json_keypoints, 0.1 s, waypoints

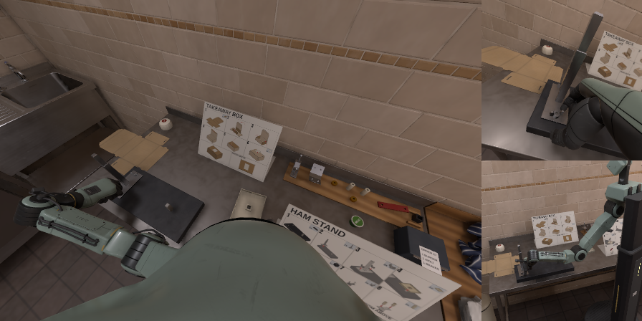R 359 620 71, 15 24 -96, 86 -51 0, 28, tips 19 25 148, 19 92 150, 8 52 90, -13 49 80. Base. Head 6 53. Camera 104 8 743, 60 6 -80, 10 -100 0
{"arm": {"points": [341.1, 591.4, 186.4, 337.9, 632.3, 71.1, 379.2, 607.7, 71.2], "thumb": [19.1, 24.7, 148.5], "index": [19.5, 91.6, 150.2], "middle": [8.2, 52.2, 89.5], "ring": [-13.3, 48.7, 79.7]}, "base": [0.0, 0.0, 0.000], "head": [0.100, 0.925]}

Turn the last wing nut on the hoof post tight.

{"arm": {"points": [332.0, 587.5, 185.9, 330.3, 629.2, 71.0, 370.5, 605.0, 71.2], "thumb": [19.2, 23.7, 148.5], "index": [19.1, 90.3, 150.3], "middle": [8.2, 52.2, 89.6], "ring": [-13.3, 48.7, 79.8]}}
